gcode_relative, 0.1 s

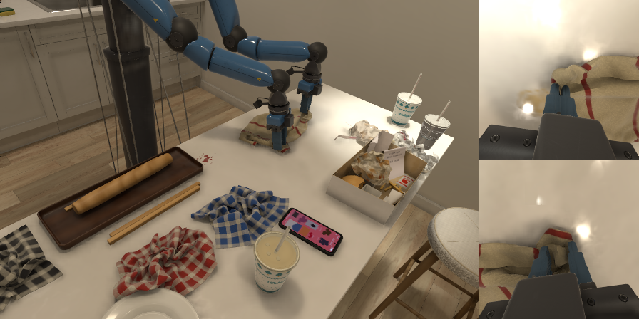R 596 127 940, 21 5 -98, 20 -98 0, 28. L 538 363 966, 4 0 -100, 0 -100 0, 3. Base. Camera 1043 -650 1560, -49 61 -63, 73 67 9

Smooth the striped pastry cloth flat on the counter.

T1 G91 G1 X0.0 Y0.0 Z0.0 A0.0 B0.0 C0.0 S24.8
T2 G91 G1 X0.0 Y0.0 Z0.0 A0.0 B0.0 C0.0 S0.0
